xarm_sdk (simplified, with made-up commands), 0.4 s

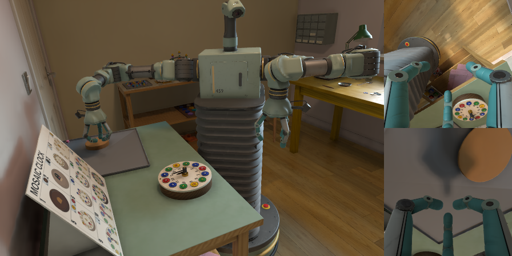R 344 -549 875, 0 1 -100, -80 60 0, 22, tips 0 -19 133, 16 9 133, -16 10 132. L 410 187 948, 0 0 -100, 90 44 0, 80, tips 0 48 147, 42 -24 147, -41 -24 146. Base. Camera 1308 112 1368, -89 -22 -39, -21 97 -6
right.set_servo_cartesian([344.2, -548.8, 875.5, 179.9, 0.3, -126.8])
right.set_gripper_position(131)
right.move_thumb(0.0, -19.1, 132.5)
right.move_index(16.5, 9.1, 132.5)
right.move_middle(-16.3, 9.5, 132.2)
left.set_servo_cartesian([409.7, 187.3, 947.6, -179.8, 0.1, 116.2])
left.set_gripper_position(477)
left.move_thumb(0.0, 48.1, 146.7)
left.move_index(41.6, -23.8, 146.6)
left.move_middle(-41.1, -23.6, 146.4)
base.move(0.0, 0.0, 0.0)

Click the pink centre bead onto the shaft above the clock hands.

right.set_servo_cartesian([292.6, -678.7, 873.3, 179.7, 0.1, -148.4])
right.set_gripper_position(134)
right.move_thumb(0.0, -19.7, 132.6)
right.move_index(16.8, 9.2, 132.7)
right.move_middle(-16.9, 10.0, 132.3)
left.set_servo_cartesian([409.8, 187.6, 947.5, -179.8, 0.1, 116.2])
left.move_thumb(0.0, 48.4, 146.3)
left.move_index(41.3, -23.6, 146.9)
left.move_middle(-40.7, -23.0, 146.4)
base.move(-0.1, 0.0, 0.0)
